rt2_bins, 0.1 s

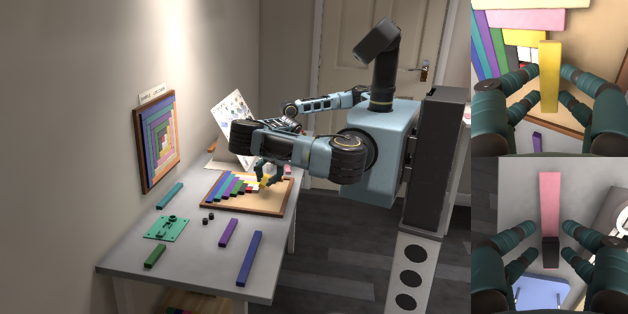R 466 -312 42, 0 0 -100, 85 53 0, 28, tips 19 -22 131, 19 22 131, -19 22 131, -19 -22 131. L 430 -49 66, 34 11 -93, -89 -27 -36, 20, tips 18 18 131, 19 -18 131, -19 -18 131, -19 18 131. Base. Camera -154 1069 675, 50 -78 -38, -85 -53 -1

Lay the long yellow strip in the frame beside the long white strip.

0 128 128 128 128 128 128 192 128 128 128 128 128 128 128 128 128 128 128 128 128 128 127 128 128 128 244 128 128 128 128 128 128 128 128 128 128 128 128 128 128 128
